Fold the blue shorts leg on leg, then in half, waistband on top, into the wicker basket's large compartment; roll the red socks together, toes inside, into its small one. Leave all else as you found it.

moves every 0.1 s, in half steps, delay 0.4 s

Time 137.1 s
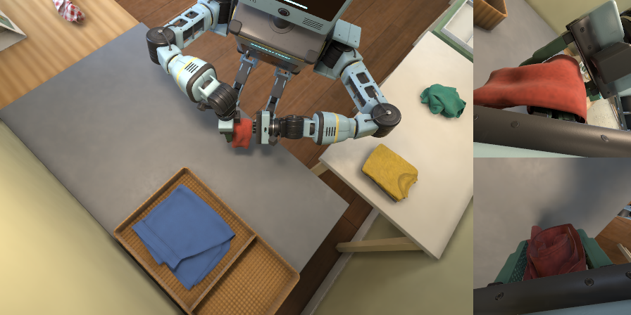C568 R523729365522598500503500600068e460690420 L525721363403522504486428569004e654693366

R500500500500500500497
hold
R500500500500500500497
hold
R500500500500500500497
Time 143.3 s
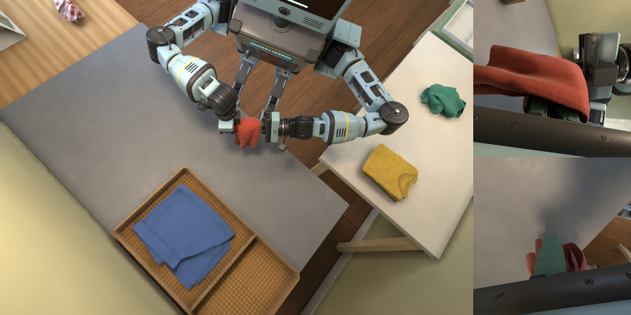C568 R523729365522598500503500600000e460689421 L533719363402522504480408533012e662694369

R500500500500500500530
R500500500500500500540
R500500500500500500540
R500500500500500500540
R500500500500500500533
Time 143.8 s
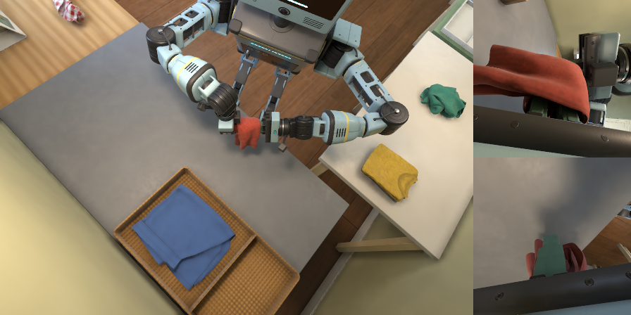C568 R523729365522598500503500600000e460689421 L533719363402522504480408533012e662694369

R500500500500500500530
R503500501
R506498499500500500513
R511498499
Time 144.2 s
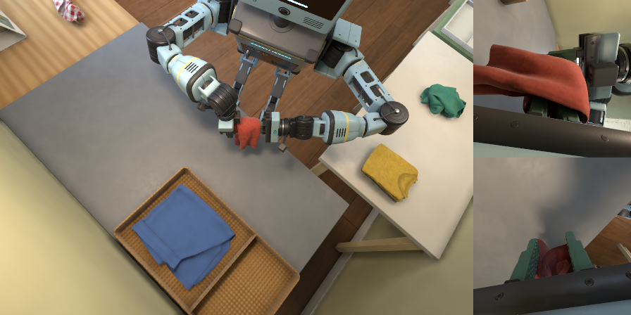C568 R523729365522598500503500600054e460689421 L533719363402522504480408533012e662694369

R512496501
R512496501
R513496500
R515496499
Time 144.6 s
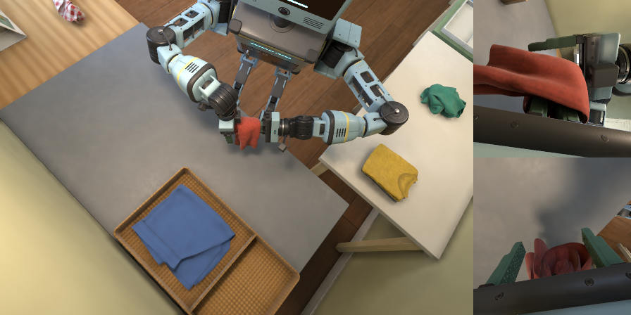C568 R524729364522598500503500600088e461689420 L533719363402522504480408533012e662694369

R515494499
R515494499
R515496499
R511498499
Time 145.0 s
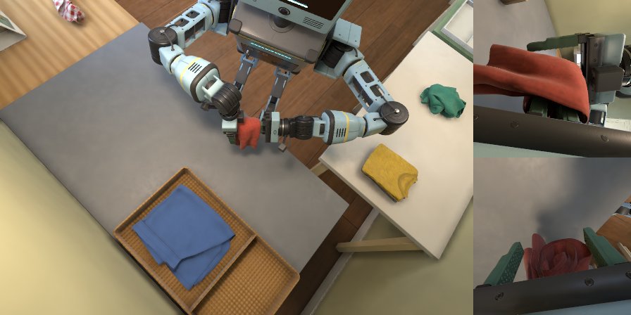C568 R527728365522598500503500600088e462688419 L533719363402522504480408533012e662694369

hold
hold
hold
hold
